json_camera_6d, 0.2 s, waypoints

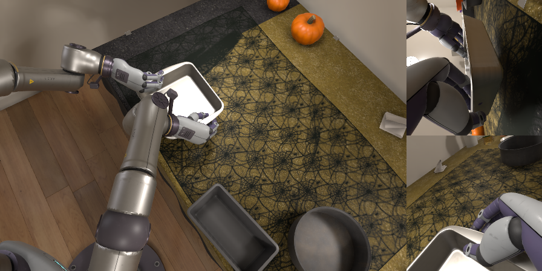R 16 -54 871, 34 -36 87, 79 62 -5, 3, tips 17 41 137, 24 66 138, 5 55 135, -12 57 134. L -154 -188 914, 65 -23 73, -67 -62 40, 11, tips 17 -36 136, 23 -63 138, 5 -63 137, -12 -58 134. Camera 861, 4 -39 -92
{"right": {"position": [0.016, -0.054, 0.871], "rotation": [0.515, -0.700, -0.495, 0.787, 0.615, -0.050], "gripper": 0.003, "thumb": [0.017, 0.041, 0.137], "index": [0.024, 0.066, 0.138], "middle": [0.005, 0.055, 0.135], "ring": [-0.012, 0.057, 0.134]}, "left": {"position": [-0.154, -0.188, 0.914], "rotation": [-0.359, 0.749, 0.557, -0.673, -0.621, 0.401], "gripper": 0.011, "thumb": [0.017, -0.036, 0.136], "index": [0.023, -0.063, 0.138], "middle": [0.005, -0.063, 0.137], "ring": [-0.012, -0.058, 0.134]}}

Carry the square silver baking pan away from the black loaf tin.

{"right": {"position": [-0.012, -0.053, 0.907], "rotation": [0.511, -0.704, -0.493, 0.788, 0.613, -0.058], "gripper": 0.000, "thumb": [0.017, 0.058, 0.131], "index": [0.023, 0.054, 0.134], "middle": [0.005, 0.055, 0.135], "ring": [-0.012, 0.057, 0.134]}, "left": {"position": [-0.184, -0.192, 0.950], "rotation": [-0.374, 0.742, 0.557, -0.677, -0.629, 0.383], "gripper": 0.000, "thumb": [0.015, -0.050, 0.131], "index": [0.023, -0.052, 0.134], "middle": [0.005, -0.057, 0.134], "ring": [-0.012, -0.058, 0.134]}}
